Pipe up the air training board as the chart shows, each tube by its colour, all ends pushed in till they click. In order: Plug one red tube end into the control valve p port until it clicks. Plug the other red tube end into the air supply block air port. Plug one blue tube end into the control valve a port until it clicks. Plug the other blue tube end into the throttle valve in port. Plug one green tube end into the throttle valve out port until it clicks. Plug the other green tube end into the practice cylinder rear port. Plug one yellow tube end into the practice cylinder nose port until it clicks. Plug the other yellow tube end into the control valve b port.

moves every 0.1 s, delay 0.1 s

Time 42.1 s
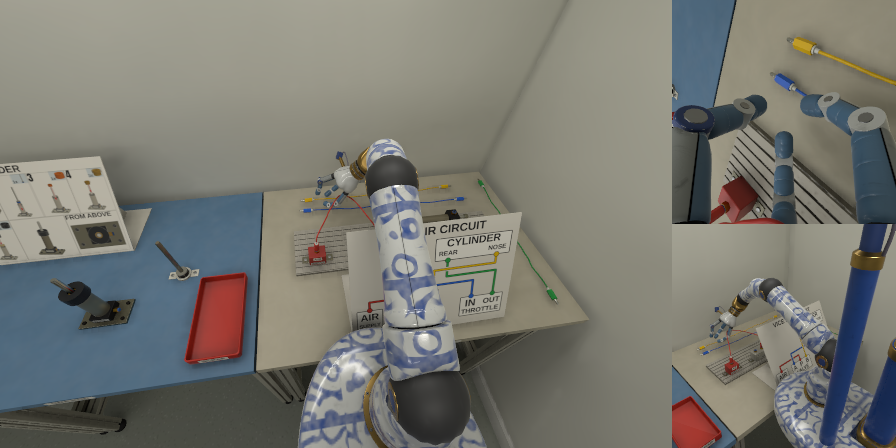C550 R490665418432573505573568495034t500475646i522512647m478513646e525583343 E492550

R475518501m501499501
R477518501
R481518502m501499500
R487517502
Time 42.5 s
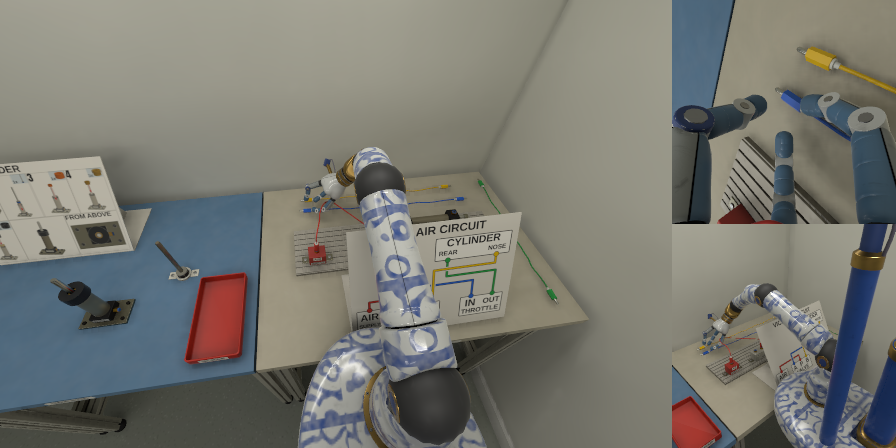C550 R479674419432573505573568495035t500475646i522512647m478513647e520589345 E492550

R492514502
R494509502
Rm502497499
Rm503497499
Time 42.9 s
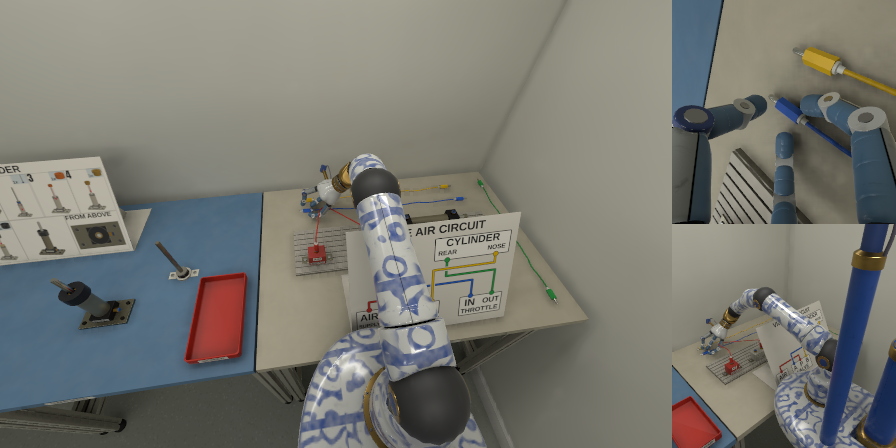C550 R477678419432573506573568495035t500475646i522512647m477514647e519591346 E492550

R496501502499499500500
Rt500502501i497498500m501498500
R494504503t500504501i495497500m500499500
R493506503t500504500i495497500
R493506503t500506500i495497500
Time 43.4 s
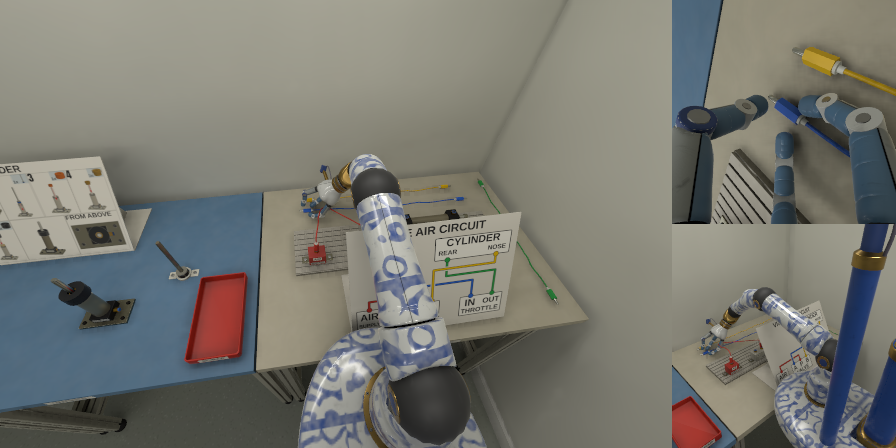C550 R477679419432573506573568495031t500477647i518511647m476514647e519592346 E492550

R493506503t500506500i495497500m501499500
R492506503t500505500i495497500
Rt500506500i495497500m500501501
R493505503t500505500i495497500m500502501
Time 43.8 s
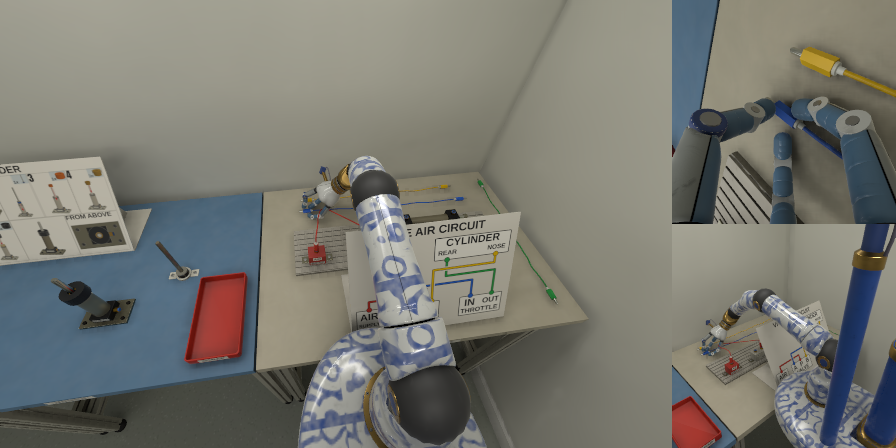C550 R476680419432573506573568495023t500483647i514508647m477512646e519593346 E492550

R493506503t500505500i494497500
Rt500506500i494497499m499502501
Rt500505500i494497499
Rt500506499i495497499
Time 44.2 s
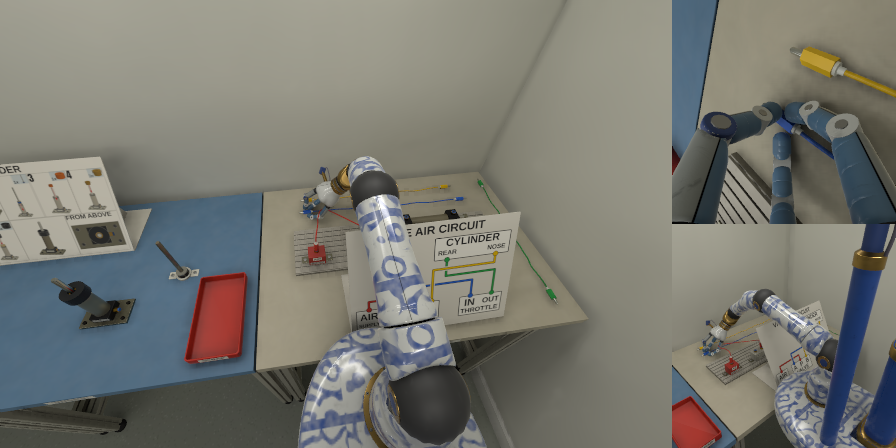C550 R476680419432573505573568495013t500490647i507504647m477511645e519593346 E492550

Rt500506500i495497500m498504502
Rt500506499i494496499
Rt500507499
R493504503t500508496i491493494m505500500
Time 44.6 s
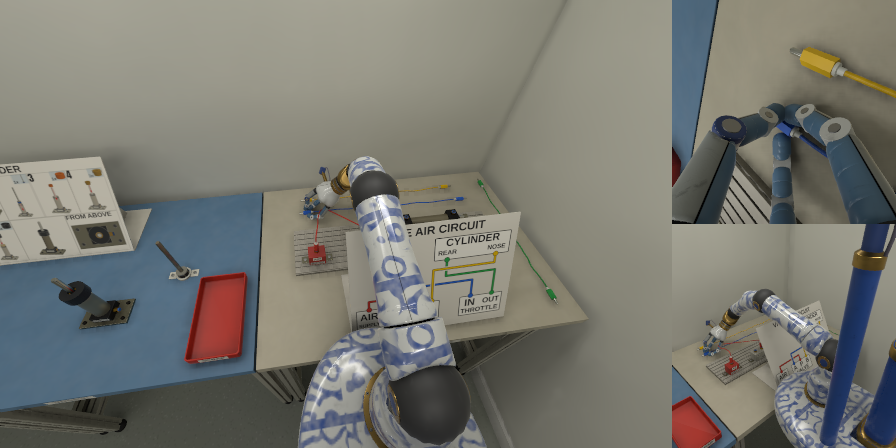C550 R476680419432573506573568495010t500494649i505505649m476511645e519593346 E492550

R493501503t500514492i483488488m513495496
R493496503t500519488i476484481m520491492
R494490503t500516490i480484484m517491493
R494485503t500511494i485486489m508495498
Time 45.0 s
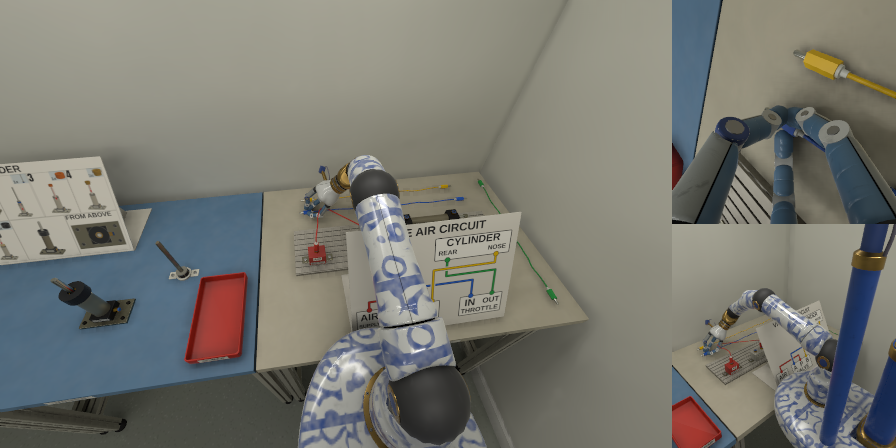C550 R476678419432573506573568495005t500497647i503507649m482510644e519591346 E492550

R494481503t500512494i484486488m509495497
R495480502t500513493i483485487m510495496
R496487502t500514492i481484486m512494495
Rt500515491i480483485m513493494
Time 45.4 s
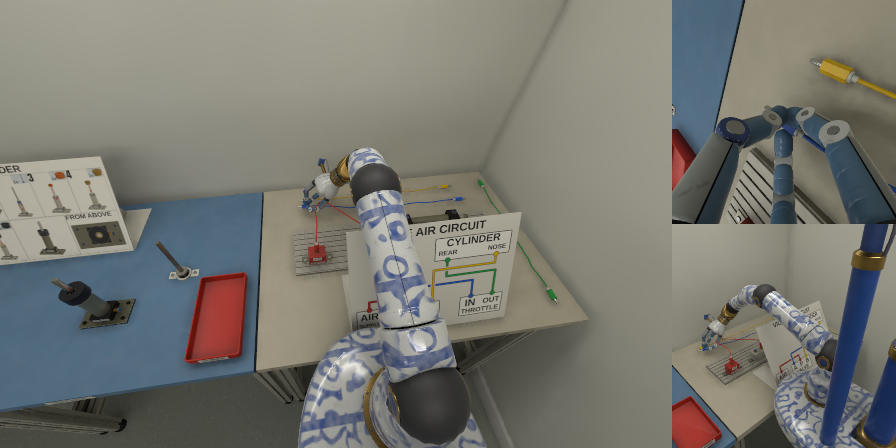C550 R475670419432573506573569495005t500497647i503507649m481510645e519587344 E492550

Rt500516490i479483483m514493493
Ri478482482m515492493
R498499501t500516490i478483482
R510490500t500507494i487488488m511494495
